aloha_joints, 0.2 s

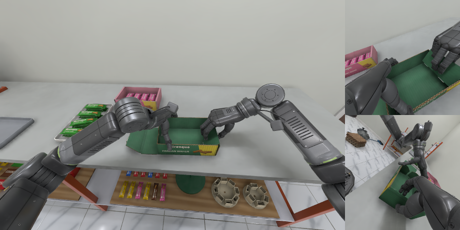R joints 72 36 -42 88 103 -85 -52, 532 -117 826, -2 22 -97, -8 97 22, 31, tips 15 24 124, 23 71 125, 6 70 126, -10 40 66, -22 39 60. L joints 73 31 -53 115 48 -82 70, 539 31 832, -3 -40 -91, -100 7 0, 96, tips 18 34 108, 21 -129 108, 4 -127 110, -12 -130 105, -31 -124 84. Torso joints 140. Base. Head 4 28. Camera 203 6 1220, 75 6 -66, 7 -100 -2
[1.281, 0.547, -0.927, 1.999, 0.832, -1.433, 1.223, 1.00, 0.018, 0.034, 0.108, 0.021, -0.129, 0.108, 0.004, -0.127, 0.110, -0.012, -0.130, 0.105, -0.031, -0.124, 0.084, 1.259, 0.626, -0.726, 1.535, 1.793, -1.492, -0.906, 0.33, 0.015, 0.024, 0.124, 0.023, 0.071, 0.125, 0.006, 0.070, 0.126, -0.010, 0.040, 0.066, -0.022, 0.039, 0.060, 0.140, 0.000, 0.000, 0.000, 0.069, 0.489]

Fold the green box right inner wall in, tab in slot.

[1.279, 0.547, -0.928, 1.999, 0.829, -1.431, 1.224, 1.00, 0.017, 0.031, 0.110, 0.021, -0.126, 0.109, 0.004, -0.127, 0.111, -0.012, -0.129, 0.105, -0.031, -0.124, 0.084, 1.249, 0.630, -0.716, 1.531, 1.805, -1.488, -0.918, 0.31, 0.015, 0.024, 0.125, 0.024, 0.070, 0.125, 0.006, 0.070, 0.125, -0.009, 0.040, 0.066, -0.021, 0.039, 0.060, 0.140, 0.000, 0.000, 0.000, 0.068, 0.489]
